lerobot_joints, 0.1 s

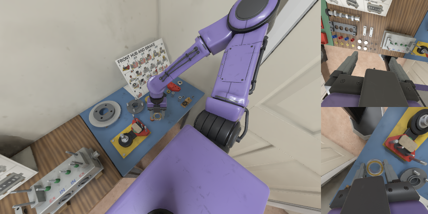R joints 160 44 3 138 -41 -53 -83, 317 -250 124, -15 14 -98, 71 70 0, 51. L joints 167 -7 -37 99 40 -89 -13, 420 429 379, 0 0 -100, 0 -100 0, 94. Torso joints 756. Base. Head -46 56. Camera 99 -51 659, 39 -40 -83, -72 -70 0
{"right_j1.pos": 160.4, "right_j2.pos": 44.2, "right_j3.pos": 2.7, "right_j4.pos": 137.9, "right_j5.pos": -40.8, "right_j6.pos": -53.1, "right_j7.pos": -82.7, "right_grip.pos": 54, "left_j1.pos": 167.0, "left_j2.pos": -7.2, "left_j3.pos": -36.7, "left_j4.pos": 99.4, "left_j5.pos": 40.0, "left_j6.pos": -88.8, "left_j7.pos": -12.8, "left_grip.pos": 100, "t1.pos": 755.7, "forward.pos": 0.0, "left.pos": 0.0, "turn_left.pos": 0.0, "pan.pos": -45.8, "tilt.pos": 56.2}

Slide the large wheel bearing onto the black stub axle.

{"right_j1.pos": 152.7, "right_j2.pos": 36.4, "right_j3.pos": 19.1, "right_j4.pos": 134.5, "right_j5.pos": -32.4, "right_j6.pos": -52.7, "right_j7.pos": -76.3, "right_grip.pos": 44, "left_j1.pos": 167.1, "left_j2.pos": -7.2, "left_j3.pos": -36.7, "left_j4.pos": 99.4, "left_j5.pos": 40.0, "left_j6.pos": -88.9, "left_j7.pos": -12.8, "left_grip.pos": 100, "t1.pos": 755.7, "forward.pos": 0.0, "left.pos": 0.0, "turn_left.pos": 0.0, "pan.pos": -45.7, "tilt.pos": 56.2}
